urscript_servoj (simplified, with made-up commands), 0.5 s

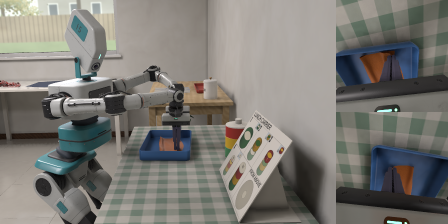R joints 95 1 -93 59 -81 87 -49, 532 30 46, -2 7 -100, -96 -29 0, 2. L joints 115 55 -120 105 -75 72 -29, 458 263 29, 3 -10 -99, 96 29 0, 2. Torso joints 210. Base. Camera 1054 -1425 571, -35 91 -22, 93 36 -3
right: servoj([1.6611, 0.0252, -1.6252, 1.0298, -1.4137, 1.5271, -0.8630])
right: rq_move(251)
left: servoj([2.0066, 0.9540, -2.0979, 1.8315, -1.3158, 1.2618, -0.5043])
left: rq_move(251)
set_torso([0.210])
set_base([0.000, 0.000, 0.0000])

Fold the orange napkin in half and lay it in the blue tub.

right: servoj([1.6585, 0.0295, -1.6265, 1.0358, -1.4153, 1.5240, -0.8616])
right: rq_move(255)
left: servoj([2.0139, 0.9545, -2.0934, 1.8316, -1.3107, 1.2706, -0.5044])
left: rq_move(212)
